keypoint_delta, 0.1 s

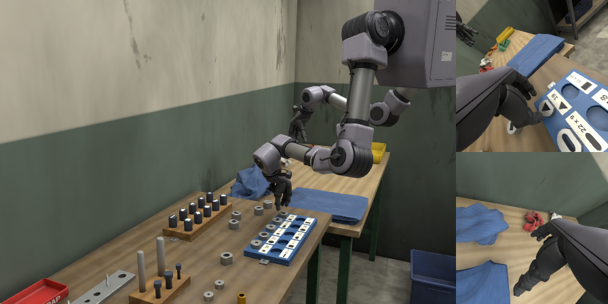R 322 380 1785, 8 99 -10, -37 12 92, 96, tips 15 -12 123, 26 105 124, 5 106 125, -16 106 122, -40 102 103. L 193 526 1345, -2 100 0, -57 -1 -82, 35, tips 15 -21 125, 23 -71 125, 5 -71 126, -12 -43 56, -28 -40 51. Base. Camera 585, 0 24 97, 100 0 0

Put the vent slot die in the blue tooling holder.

R500499502499500500499499500 L480492553477501505528501497t500507500i501492500m500491500r500503507l501502506 B500500500
